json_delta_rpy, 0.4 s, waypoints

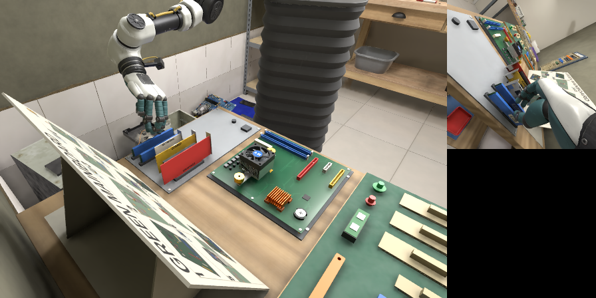R 579 -332 52, 43 7 -90, 33 92 23, 14, tips 15 32 125, 24 61 126, 6 61 125, -10 40 66, -22 39 59. Base. Camera 1068 13 441, -75 -23 -62, -30 95 1

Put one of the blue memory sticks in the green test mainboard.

{"arm": {"position": {"x": 0.5, "y": -1.6, "z": -32.7}, "rotation": {"roll": -0.4, "pitch": -0.4, "yaw": 0.6}, "thumb": {"thumb_x": 0.1, "thumb_y": 0.2, "thumb_z": 0.0}, "index": {"index_x": 0.2, "index_y": -0.4, "index_z": 0.2}, "middle": {"middle_x": 0.0, "middle_y": -0.5, "middle_z": -0.5}, "ring": {"ring_x": 0.0, "ring_y": -0.1, "ring_z": 0.0}, "little": {"little_x": 0.2, "little_y": 0.0, "little_z": -0.1}}, "base": {"forward": 0.0, "left": 0.1, "turn_left": 0.0}}
